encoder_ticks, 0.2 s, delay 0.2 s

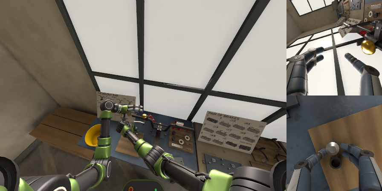R joints -45 30 48 -41 -82 -107, 499 82 808, -17 -24 -96, -89 45 4, 33, tips 0 -25 145, 12 23 146, -12 27 146. L joints 3 13 106 51 -98 -87, 544 23 1143, -2 -100 -2, 37 1 -93, 53, tips 0 36 145, 12 -34 147, -12 -35 147. Torso joints 693. Base. Camera 116 2 1703, 72 0 -69, 1 -100 0
1539,2394,2595,1580,1112,825,33,0,-25,145,12,23,146,-12,27,146,2083,2200,3254,2631,931,1059,53,0,36,145,12,-34,147,-12,-35,147,693,0,0,2048

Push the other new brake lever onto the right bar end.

1554,2278,2799,1610,1156,829,34,0,-25,145,12,24,146,-12,28,148,2082,2199,3255,2631,931,1060,53,0,36,145,12,-35,147,-12,-34,147,693,0,0,2048
